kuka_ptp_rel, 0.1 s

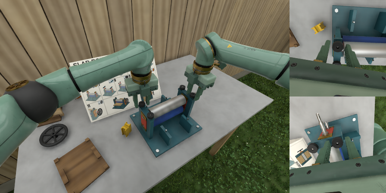R joints 94 41 -88 81 -127 108 73, 564 -259 172, 0 0 -100, -92 -38 0, 38. L joints 89 0 -79 65 117 -118 -62, 532 -33 173, 1 0 -100, 25 -97 0, 38. Torso joints 321. Base. Head -6 43. Camera 155 -8 562, 73 -7 -68, -10 -100 0

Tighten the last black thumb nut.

R: PTP_REL {A1 0.93, A2 0.11, A3 -1.43, A4 -0.09, A5 1.44, A6 -0.97, A7 -11.35}
L: PTP_REL {A1 1.11, A2 -0.06, A3 -1.88, A4 -0.10, A5 0.82, A6 1.35, A7 11.03}
